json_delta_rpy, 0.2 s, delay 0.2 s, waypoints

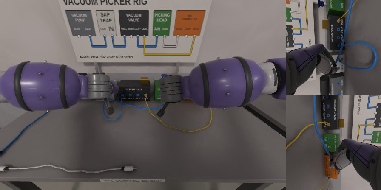R 632 -163 110, 34 -69 -64, 91 41 4, 2, tips 14 35 124, 16 59 125, 7 45 62, -10 43 56. L 656 192 109, 43 63 -64, -85 53 -4, 2, tips 14 -35 124, 16 -59 125, 6 -45 62, -11 -43 56. Base. Head 0 31. Camera 215 0 378, 86 0 -52, 0 -100 0

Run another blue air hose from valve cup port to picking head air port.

{"right": {"position": {"x": 6.5, "y": 8.2, "z": -1.1}, "rotation": {"roll": -0.5, "pitch": 0.1, "yaw": 9.3}, "grip": 0.00, "thumb": {"thumb_x": 1.1, "thumb_y": 8.1, "thumb_z": -2.2}, "index": {"index_x": 0.9, "index_y": -7.8, "index_z": -2.6}, "middle": {"middle_x": 0.0, "middle_y": 0.1, "middle_z": 0.0}, "ring": {"ring_x": 0.0, "ring_y": -0.8, "ring_z": 0.6}}, "left": {"position": {"x": 3.4, "y": -22.8, "z": -1.5}, "rotation": {"roll": 0.5, "pitch": 0.1, "yaw": -8.1}, "grip": 0.00, "thumb": {"thumb_x": 1.1, "thumb_y": -6.6, "thumb_z": -1.9}, "index": {"index_x": 0.9, "index_y": 6.4, "index_z": -2.1}, "middle": {"middle_x": -0.1, "middle_y": 0.0, "middle_z": -0.1}, "ring": {"ring_x": 0.0, "ring_y": 0.0, "ring_z": -0.1}}, "base": {"forward": -0.4, "left": 0.2, "turn_left": 0.0}, "head": {"pan": 0.1, "tilt": 0.5}}
